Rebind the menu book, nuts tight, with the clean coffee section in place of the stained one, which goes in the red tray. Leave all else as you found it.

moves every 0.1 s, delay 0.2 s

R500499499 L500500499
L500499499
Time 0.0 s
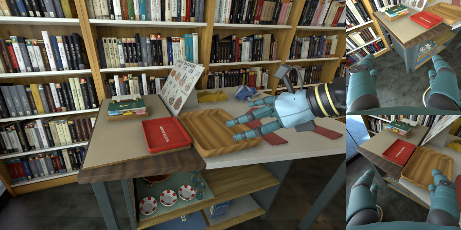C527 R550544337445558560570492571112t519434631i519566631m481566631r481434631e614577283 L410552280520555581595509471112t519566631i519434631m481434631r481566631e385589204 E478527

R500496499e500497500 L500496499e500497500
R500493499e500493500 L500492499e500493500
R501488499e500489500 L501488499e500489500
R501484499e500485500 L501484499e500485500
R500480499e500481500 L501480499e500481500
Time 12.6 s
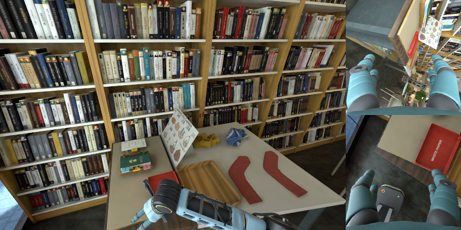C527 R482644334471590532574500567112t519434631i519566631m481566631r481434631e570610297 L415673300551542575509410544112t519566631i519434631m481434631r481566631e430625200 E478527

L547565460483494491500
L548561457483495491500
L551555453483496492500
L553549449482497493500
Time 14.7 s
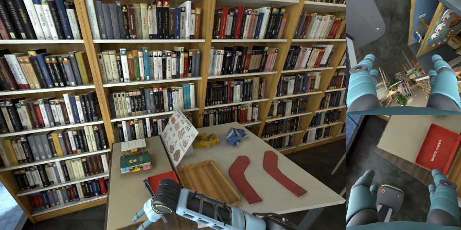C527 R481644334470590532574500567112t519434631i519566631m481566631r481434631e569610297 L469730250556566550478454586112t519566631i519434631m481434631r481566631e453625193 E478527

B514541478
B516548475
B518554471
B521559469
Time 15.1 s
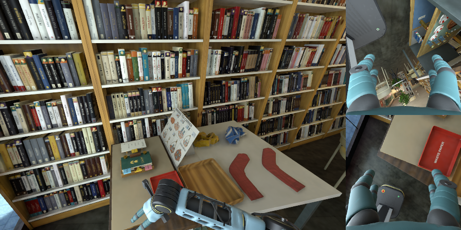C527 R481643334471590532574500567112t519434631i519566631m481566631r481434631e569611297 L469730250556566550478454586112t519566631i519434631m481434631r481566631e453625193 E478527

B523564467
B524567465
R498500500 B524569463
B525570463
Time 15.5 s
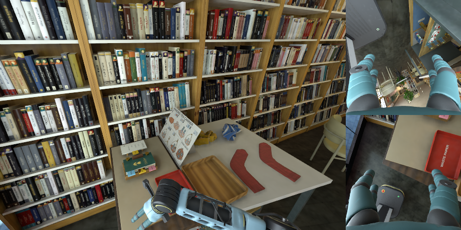C527 R481643334470590532574500567112t519434631i519566631m481566631r481434631e569610297 L469730250556566550478454586112t519566631i519434631m481434631r481566631e453625194 E478527

B525570463
B524569464
B523566465
B522563467
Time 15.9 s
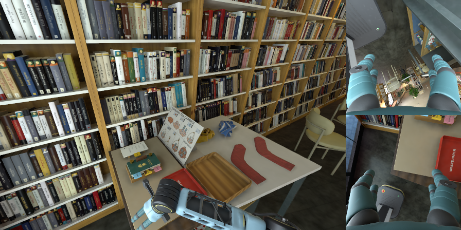C527 R482643334471590532574500567112t519434631i519566631m481566631r481434631e570610298 L470730250556566550478454586112t519566631i519434631m481434631r481566631e454625194 E478527

B521559469
B519554472
B516547475
B514540479
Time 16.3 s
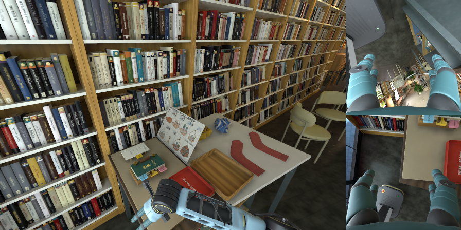C527 R482644334471590532574500567112t519434631i519566631m481566631r481434631e570610297 L470730250557566550477454586112t519566631i519434631m481434631r481566631e454625194 E478527

B511533483
B508525487
B505516491
hold
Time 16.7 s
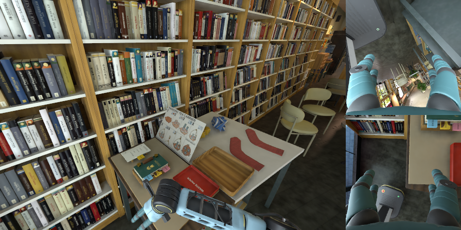C527 R482644334471590532574500567112t519434631i519566631m481566631r481434631e571610297 L470730250557566550477454586112t519566631i519434631m481434631r481566631e455625193 E478527

B503505497
B508510492
B515520485
B522529478
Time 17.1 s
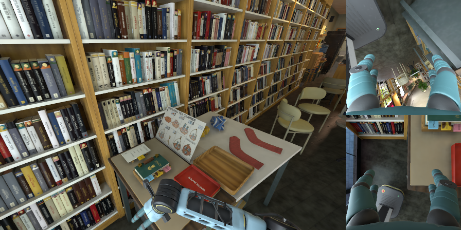C527 R482643334471590532574500567112t519434631i519566631m481566631r481434631e570610297 L470730250556566550478454586112t519566631i519434631m481434631r481566631e454625193 E478527

B527537473
B533543468
B537548464
B541552460
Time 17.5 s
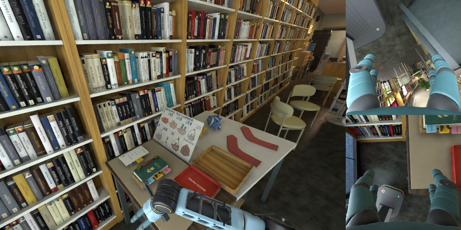C527 R481643334470590532574500567112t519434631i519566631m481566631r481434631e568611298 L469730250556566550478454586112t519566631i519434631m481434631r481566631e452625194 E478527

B543555458
B544556457
B544556456
B543555457
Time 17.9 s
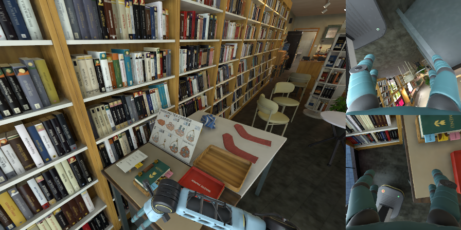C527 R481643334471590532574500567112t519434631i519566631m481566631r481434631e569610297 L469730250556566550478454586112t519566631i519434631m481434631r481566631e453625194 E478527

B541552460
B537548463
B533543467
B528537472
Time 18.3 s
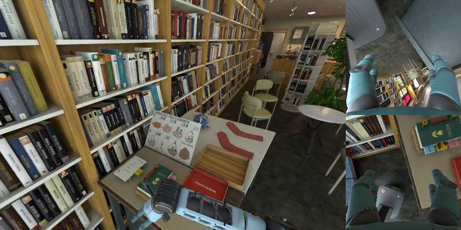C527 R482644334471590532574500567112t519434631i519566631m481566631r481434631e570610297 L470730250557566550477454586112t519566631i519434631m481434631r481566631e454625194 E478527

B522529478
B516521484
B509513490
B505506496
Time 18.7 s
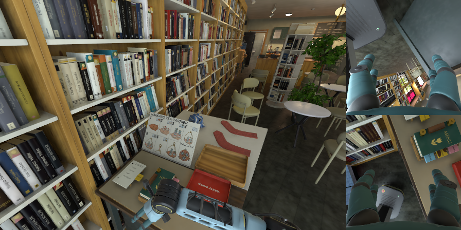C527 R482644334471590532574500567112t519434631i519566631m481566631r481434631e571610297 L471730250557566550477454586112t519566631i519434631m481434631r481566631e455625193 E478527

B506504496
B512509491
B521516483
B529522477
